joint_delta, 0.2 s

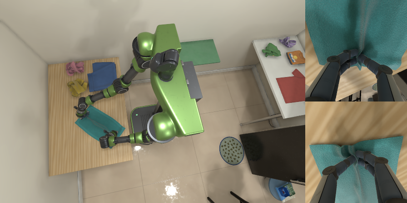R joints -9 23 54 31 -46 129, 632 -89 20, 0 0 -100, -71 -70 0, 0, tips 0 -8 145, 12 7 146, -12 9 147. L joints -4 -2 87 31 -110 53, 398 147 21, 1 1 -100, -70 -71 -1, 0, tips 0 13 145, 12 -3 147, -12 -3 145. Torso joints 747. Base. Camera 210 297 1524, -14 -27 -95, -98 19 9

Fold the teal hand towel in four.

R503477568506475510500t500530481i500476487m500475487 L472469580458509532500t500470481i500525485m500522487 B500500500
